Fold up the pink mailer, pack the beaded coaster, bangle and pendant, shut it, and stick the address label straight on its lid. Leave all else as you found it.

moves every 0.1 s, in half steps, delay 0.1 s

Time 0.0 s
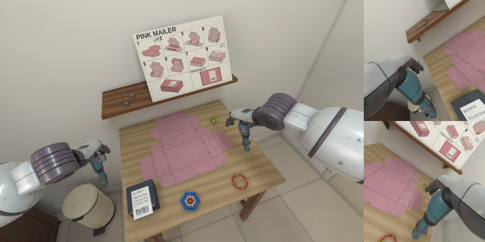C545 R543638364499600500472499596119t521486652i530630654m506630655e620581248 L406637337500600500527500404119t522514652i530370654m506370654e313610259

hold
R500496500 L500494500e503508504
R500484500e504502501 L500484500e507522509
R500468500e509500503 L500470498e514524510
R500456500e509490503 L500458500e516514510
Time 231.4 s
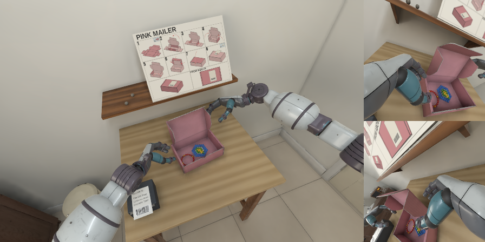C545 R526652410428535440445525580074t521511653i530606655m506606654e642631326 L467662360571563532548490413049t521477653i530408655m506406654e386634218

R484492490497504496500t500496500i500504500m500504500 L533538517t500501500i500501500m500501500
R469492485495500497500t500498500i500501500m500501500 L516538510t500499500i500501500
R462490480496498499500t500496500i500503500m500503500 L502524502t499503501i500497501m500501501
R462488478496498499500t500499500i500501500m500501500e491492507 Le500496502
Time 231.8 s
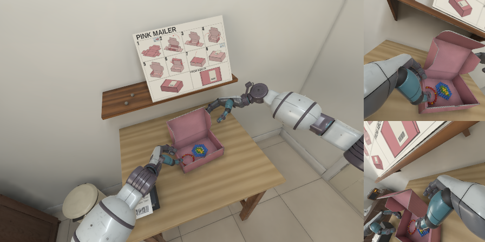C545 R523650408428536441448528581080t521508653i530609655m506609654e643630326 L474669362568565534550492414044t522474653i530411654m506408654e390641221

R466492479496498499500t500497500i500503500m500503500e491490509 L498502500500500502500
R469492483496498499500 Lm500501500
R480498491
hold
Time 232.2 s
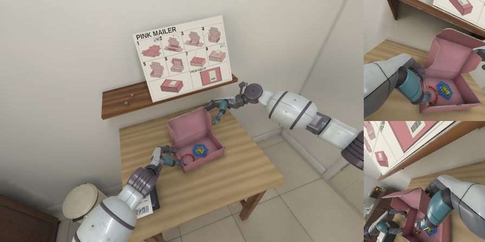C545 R515648403429535439447531579085t521505653i530611655m506611654e641629327 L474670362568565534550492414046t522475653i530410655m506409655e390641221

R500498500 Lt498500500
hold
hold
L500506500t497500499i499499499
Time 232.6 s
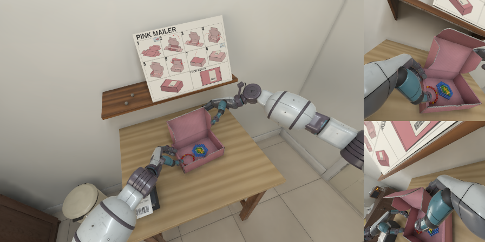C545 R514647402429535439447531579086t521505653i530611655m506612654e641629327 L474670362568565534550492414046t522475654i530410655m506409655e390641221

L500508500
L500510500
L500510500i499499500
L500512500i499498501
Lt499496500i500501501m500502500
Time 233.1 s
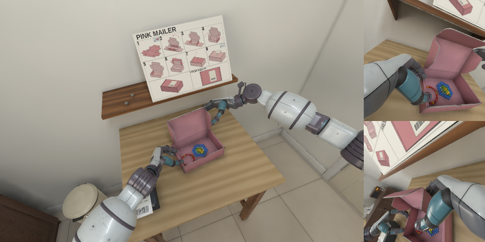C545 R514647402429535439447531579086t521505653i530611655m506612654e641629327 L474670362568565534550493414046t523475653i530409654m506409655e390641221

Lt499492499i500503500m500503499
Li500504499
Lt498494499
Lt498498500i499502500m500499500
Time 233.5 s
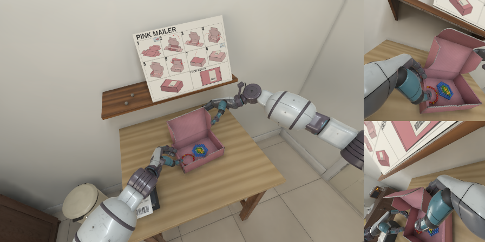C545 R514647402429535439447531579086t521505653i530611655m506612654e641629327 L474670362568565535551493414040t524471653i531410654m506412654e390642221

R500498498502500500500t500502500i500499500m500498500 Lt497501500i499501500
R499488482511502494500t500503500m500499500
R496476464522502488500t500501500 Lt497502500i499500500
R493466457531502481500 L502512498m500499500
